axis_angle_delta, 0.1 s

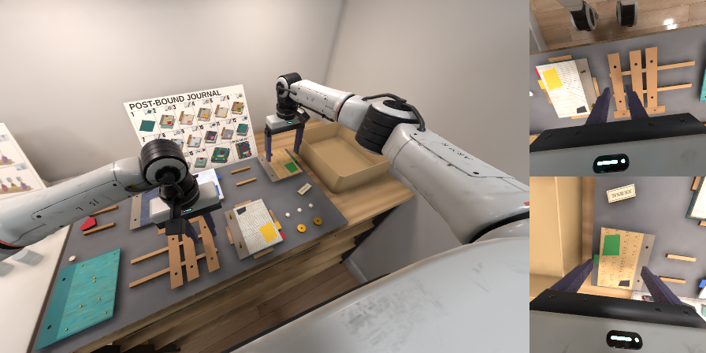R 636 -288 73, 0 0 -100, -5 100 0, 113. L 401 50 74, 0 0 -100, -6 100 0, 36. Base. Camera 145 -28 527, 64 -24 -73, -35 -94 0

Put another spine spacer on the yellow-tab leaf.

left position: 0.0 0.0 -0.3; rotation: 0.91 -0.40 -0.05 0.1
base: 0.0 0.0 0.0
